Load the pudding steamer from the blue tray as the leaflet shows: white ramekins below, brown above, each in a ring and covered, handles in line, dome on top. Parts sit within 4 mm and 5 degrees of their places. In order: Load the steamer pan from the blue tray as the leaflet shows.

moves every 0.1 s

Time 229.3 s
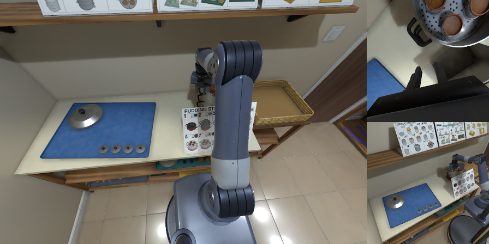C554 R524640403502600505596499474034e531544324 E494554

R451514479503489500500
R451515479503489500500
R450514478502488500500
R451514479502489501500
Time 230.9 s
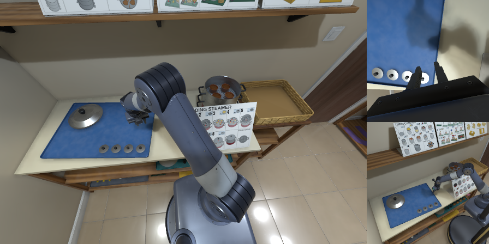C554 R436667367493598518591499540034e487554313 E494554

R452515479502489502500
R451514479502488502500
R451514479502488502500
R451515479502489502500
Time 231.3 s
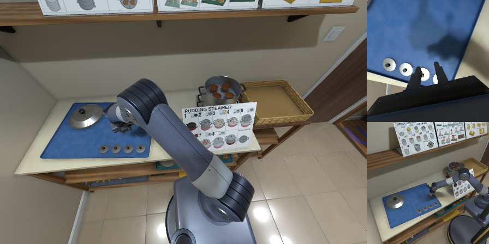C554 R415674358487597519583500556034e475563309 E494554

R450515478502489502500
R450515478502489502500
R450515479502489502500
R453514480502489502500
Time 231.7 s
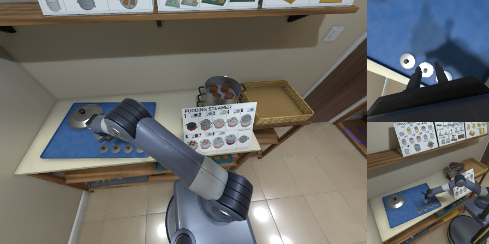C554 R392681349482596520573499569034e464576305 E494554

R458512481501490503500
R465510484501492502500
R477506490501494502500
R487503494
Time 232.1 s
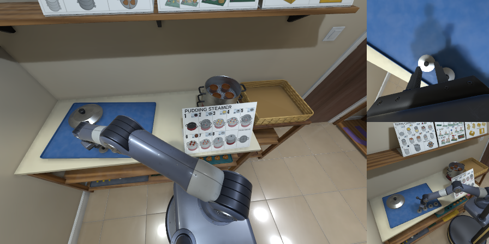C554 R377686342478596519564500577034e458588301 E494554

R494500498500499501500
hold
hold
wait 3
R502499500
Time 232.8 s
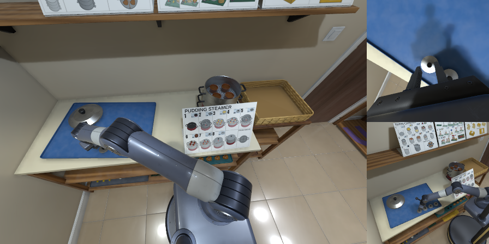C554 R375686342477596518563500578034e457589301 E494554

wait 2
R501499500
hold
R501500500
R501502500
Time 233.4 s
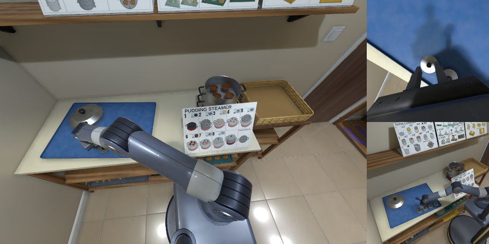C554 R376686342477596518563500578034e457589301 E494554

R501506500
R501512500
R500518500
R501519499
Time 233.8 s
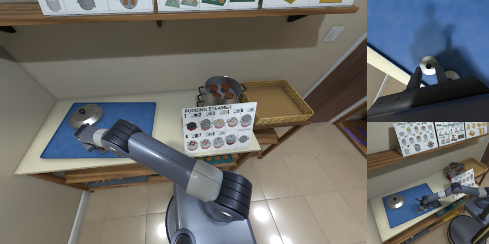C554 R375692342477596518563500578034e456593302 E494554

R501516499
R501510500
R501505500
R501502499
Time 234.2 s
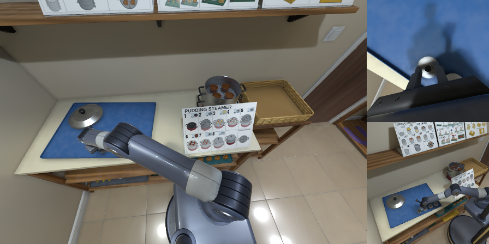C554 R375697342477596518563500578034e455597302 E494554

hold
hold
R501499500500500500466
hold
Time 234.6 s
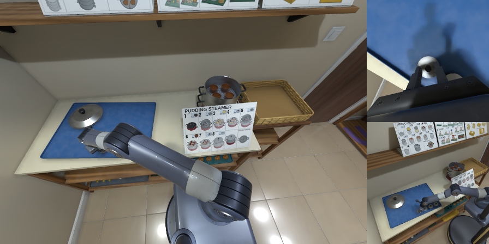C554 R375698342477596518563500578029e455597302 E494554

hold
hold
hold
hold
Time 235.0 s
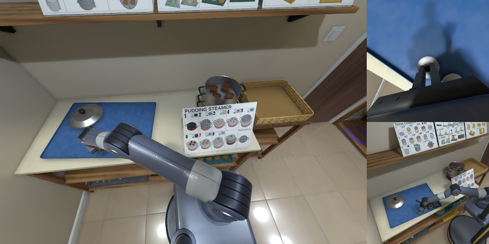C554 R375698342477596518563500578014e455597302 E494554

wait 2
R501494499
R501487499
R501476500
R503468501
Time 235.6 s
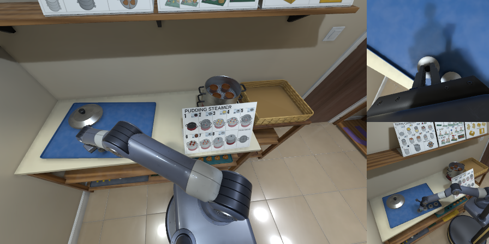C554 R375693342477596518563500578014e456593302 E494554

R509463504500502500500
R516464507500504500500
R528470513500505500500
R539478518500505500500
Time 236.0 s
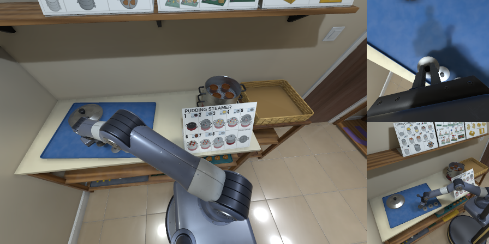C554 R382678346478595520567500575014e461579303 E494554

R546483521500506500500
R548484523500506499500
R548485523500506499500
R549486523500507500500
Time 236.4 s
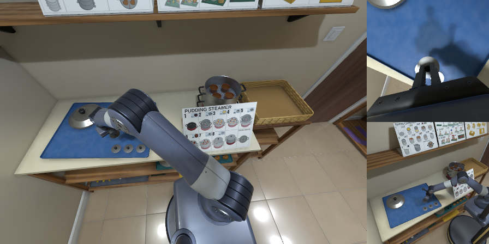C554 R402671355480596521573500569014e472565307 E494554

R549486523500507500500
R548486523500506499500
R548486523500506499500
R548486522500506500500
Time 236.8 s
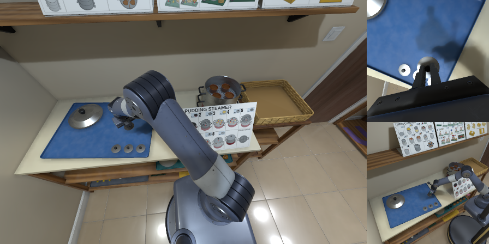C554 R423666366482596523579500561014e484555310 E494554

R548485522500506500500
R549485522500506499500
R548486523500506499500
R549486523500507500500
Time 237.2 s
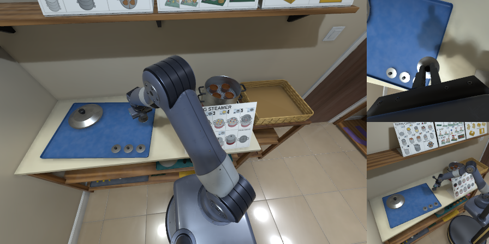C554 R444660376484596525584500554014e496548313 E494554

R548486522500507500500
R548486522500506500500
R549486523500506499500
R549485523501506499500
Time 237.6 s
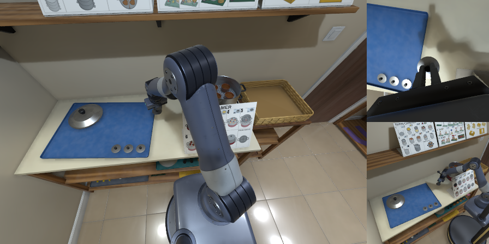C554 R465654386487596526589500545014e507544315 E494554

R549486522501506500500
R549486522500507500500
R548486522500507500500
R548486523500506500500
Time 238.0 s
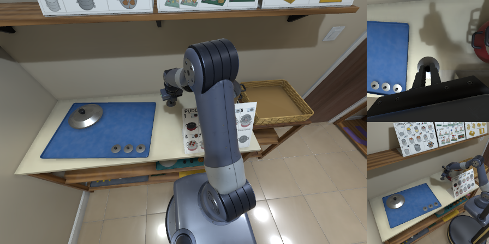C554 R486648396489596527593500536014e517541317 E494554

R548486523500506499500
R549486523500506499500
R548486522500506500500
R548486522500506500500
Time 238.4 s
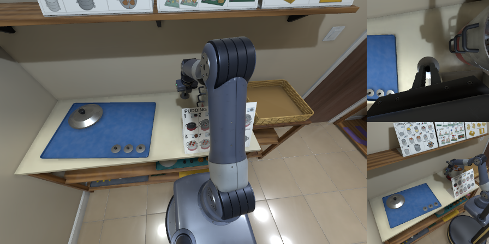C554 R506642406491596528596500528014e526541319 E494554

R548486522501506500500
R549487522501507499500
R549490522500507499500
R549493523500506500500
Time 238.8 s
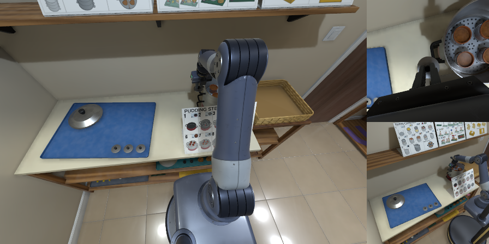C554 R527637416495596528598500519014e534544324 E494554

R549495523500506500500
R550497523500506500500
R549499523501506500500
R550500523501506500500
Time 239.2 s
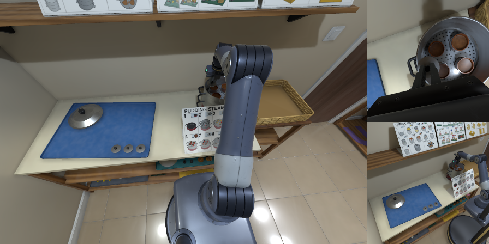C554 R549636426497596529600501510014e543550331 E494554

R549500522501507499500
R548499521500506499500
R542499519500505500500
R533499515501504500500
